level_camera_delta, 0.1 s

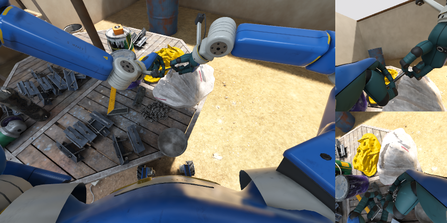R 17 334 420, -89 43 16, 46 81 36, 2, tips 18 34 106, 19 58 108, 7 44 68. L -14 357 432, 56 78 27, 1 32 -95, 0, tips 18 -37 106, 19 -53 109, 7 -45 62. Camera 635, 0 85 53, 100 0 0

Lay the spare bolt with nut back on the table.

R498499499447525509498t501501499i500497499m500500500 L500500500t501492496i502509494m500500500
